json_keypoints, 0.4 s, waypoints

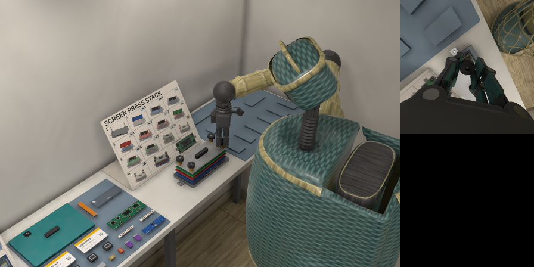R 493 -315 105, -1 0 -100, -52 85 0, 28. Base. Camera -268 1083 1306, 43 -68 -59, -85 -53 1
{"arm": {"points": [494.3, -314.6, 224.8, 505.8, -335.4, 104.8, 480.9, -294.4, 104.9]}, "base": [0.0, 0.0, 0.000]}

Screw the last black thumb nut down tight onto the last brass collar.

{"arm": {"points": [494.4, -314.0, 224.9, 497.8, -332.5, 104.9, 489.4, -296.1, 104.8]}, "base": [0.0, 0.0, 0.001]}
